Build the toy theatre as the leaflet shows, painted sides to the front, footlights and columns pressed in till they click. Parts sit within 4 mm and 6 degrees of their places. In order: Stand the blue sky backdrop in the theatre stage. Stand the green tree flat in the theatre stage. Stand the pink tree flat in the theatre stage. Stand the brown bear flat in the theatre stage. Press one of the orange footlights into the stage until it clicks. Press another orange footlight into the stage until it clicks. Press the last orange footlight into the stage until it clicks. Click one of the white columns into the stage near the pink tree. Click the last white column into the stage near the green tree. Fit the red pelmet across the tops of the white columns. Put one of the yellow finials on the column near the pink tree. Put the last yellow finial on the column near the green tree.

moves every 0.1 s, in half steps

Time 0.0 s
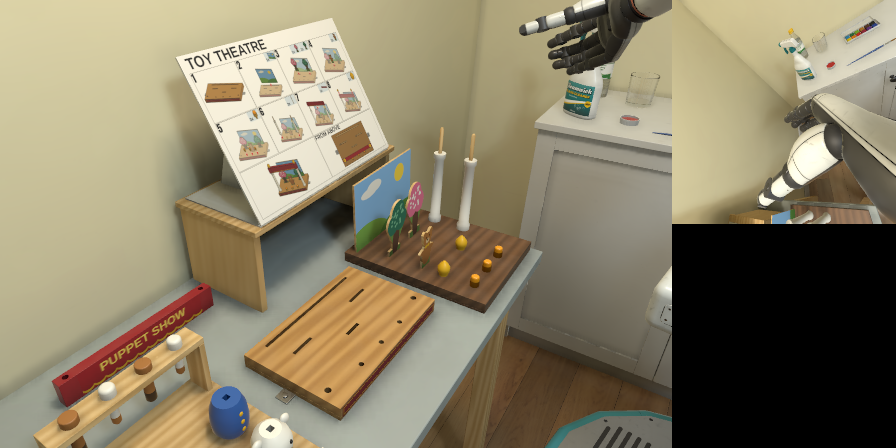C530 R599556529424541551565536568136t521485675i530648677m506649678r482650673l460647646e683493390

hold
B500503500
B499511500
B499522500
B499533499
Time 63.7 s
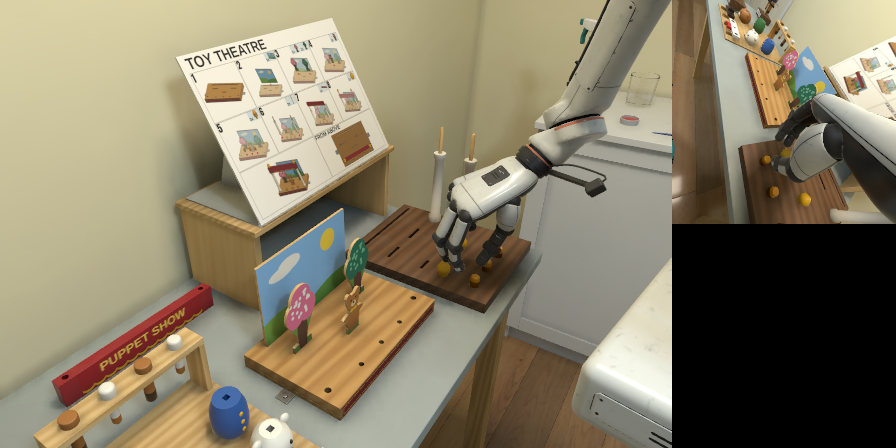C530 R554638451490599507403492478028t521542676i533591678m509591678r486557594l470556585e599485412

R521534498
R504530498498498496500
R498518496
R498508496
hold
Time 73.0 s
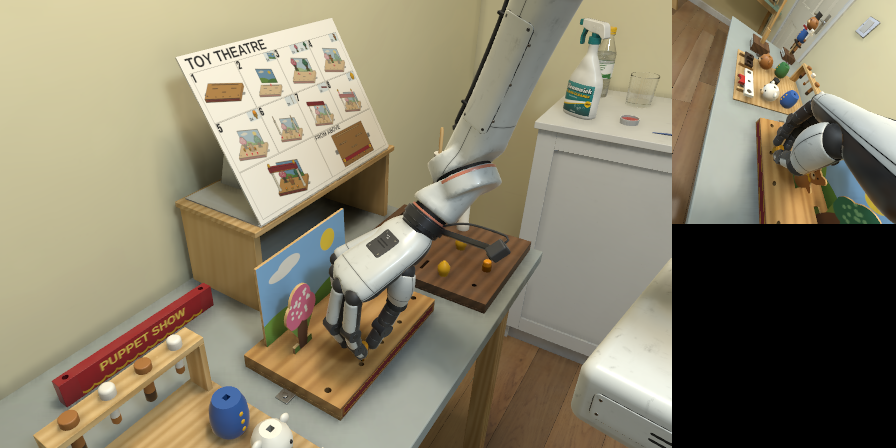C530 R502640402489599502410491458004t521553676i534579677m509578678r485561579l469559572e567483393

hold
R501498499
R500500497
hold
R499500499
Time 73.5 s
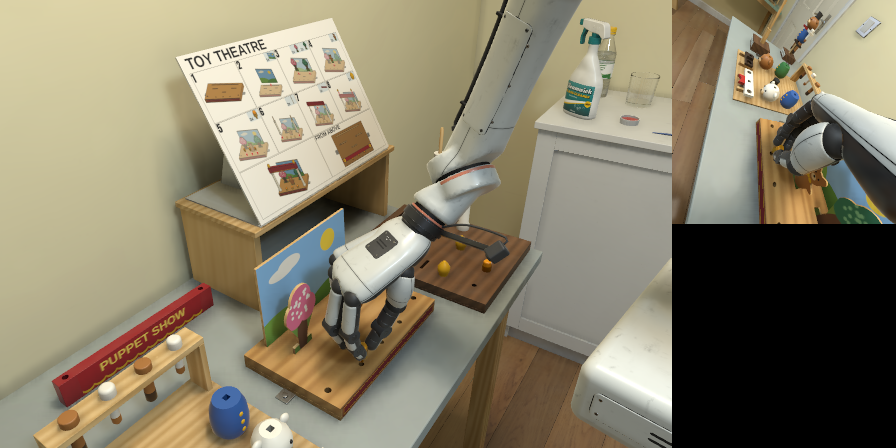C530 R502640401489599502410491458004t521553676i534579677m509578678r485561579l469559572e567484393

R500500500
R501502499
R503506500
R503508500
R503506500
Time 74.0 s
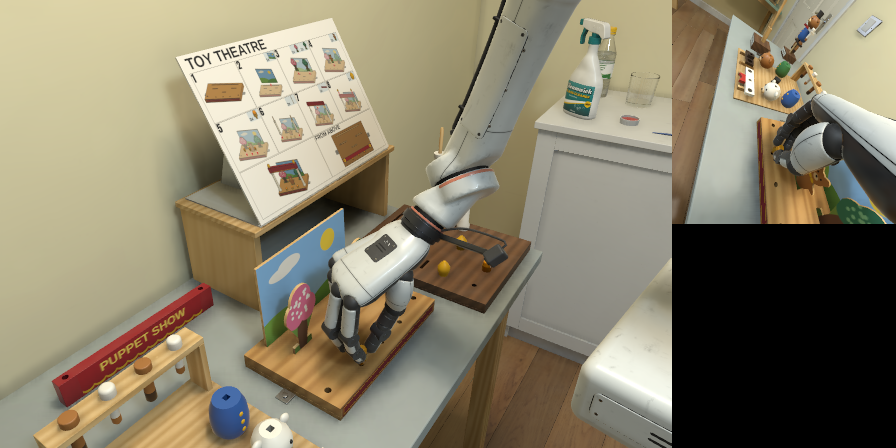C530 R501642401489599502410491458004t521553676i534579677m509578678r485561579l469559572e566485393

R501506499
R501504499
R503504500t501510497
Rt501512496i498494498m499494497
Rt502514496
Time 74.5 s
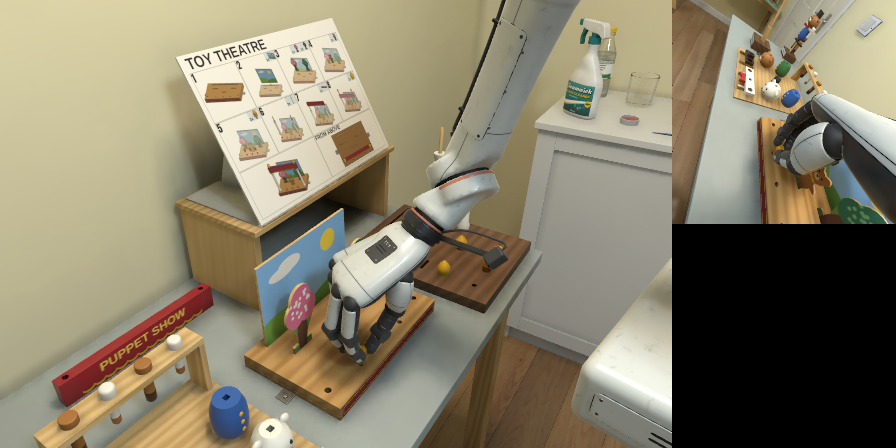C530 R501642401489599502410491458003t521553676i533579677m509578678r485561579l469559572e565485394

Rt502515495i498493498m499493497
hold
hold
hold
R501506499
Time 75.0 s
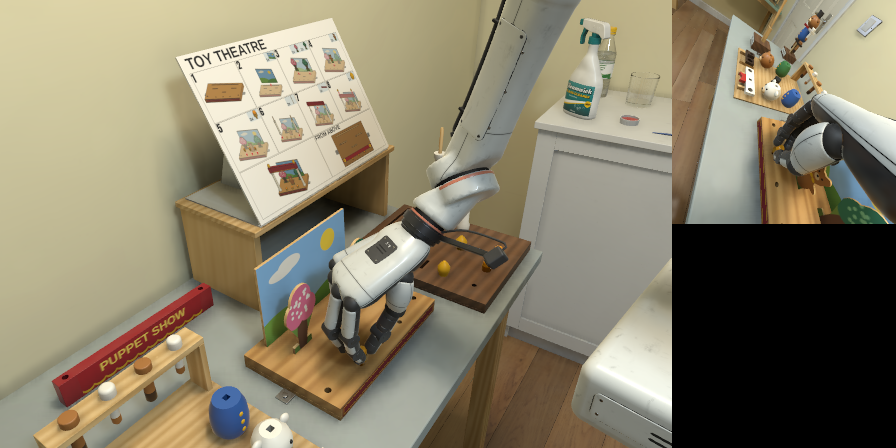C530 R501642401489599502410491458003t521554676i533579677m508578678r485561579l469559572e565485394

R501508499
hold
hold
R503492500
R503480500
